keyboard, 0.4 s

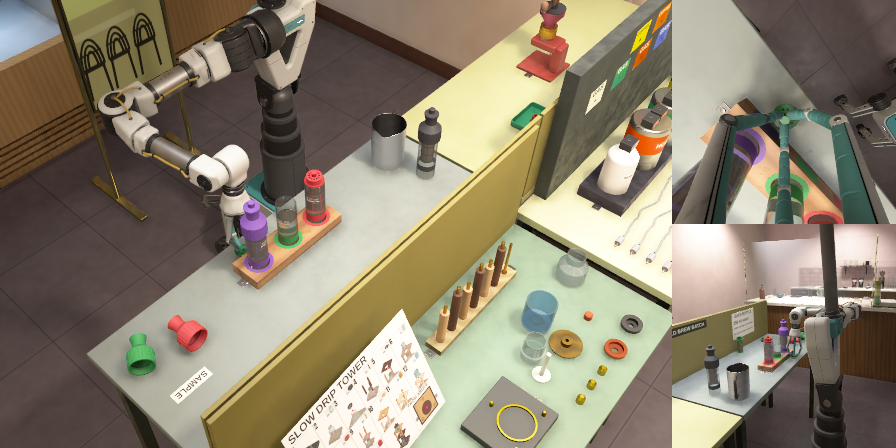R -281 1524 1332, 0 99 -12, 38 11 92, 8, tips 0 -8 199, 10 6 199, -10 7 199. Base. Camera 1546, -1 73 68, 100 1 0

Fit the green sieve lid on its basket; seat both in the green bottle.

> r74 x8
